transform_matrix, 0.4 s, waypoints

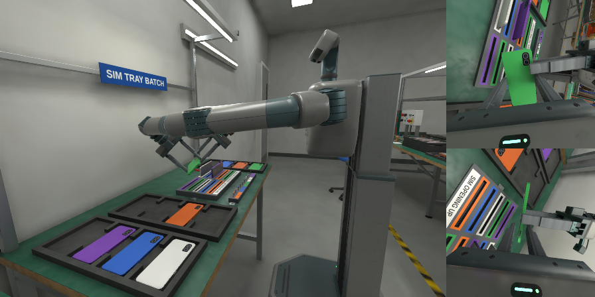R 618 156 969, 61 36 -71, 61 36 71, 30. L 631 200 949, -61 -36 -71, -61 -36 71, 75. Base. Camera 152 997 1193, 37 -91 -19, -93 -37 -2
right matrix: -0.508 0.609 0.609 0.618 0.862 0.359 0.359 0.156 0.000 0.707 -0.707 0.969; gripper: 0.030
left matrix: 0.508 -0.611 -0.608 0.631 -0.862 -0.358 -0.360 0.200 0.002 0.706 -0.708 0.949; gripper: 0.075
base: 0.000 0.000 0.000

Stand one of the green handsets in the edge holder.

right matrix: -0.508 0.609 0.609 0.622 0.861 0.361 0.358 0.159 -0.001 0.707 -0.708 0.964; gripper: 0.000
left matrix: 0.508 -0.610 -0.608 0.631 -0.862 -0.358 -0.360 0.200 0.002 0.707 -0.707 0.950; gripper: 0.064
